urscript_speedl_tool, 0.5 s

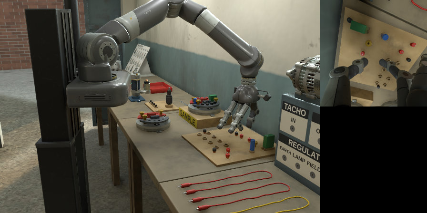R 355 449 1209, 0 100 0, -80 0 -60, 30, tips 0 -28 175, 30 125 157, 0 26 178, -30 122 159. Base. Camera 1353, 0 29 96, 100 1 0

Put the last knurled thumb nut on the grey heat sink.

speedl(in_tool([0.073, -0.037, 0.054, 0.00, 0.00, 0.15]), a=5)
rq_move(204)
set_thumb([0.000, 0.000, 0.000])
set_index([0.000, 0.000, 0.000])
set_middle([0.000, 0.000, 0.000])
set_ring([0.000, 0.000, 0.000])
set_base([0.000, 0.000, 0.000])
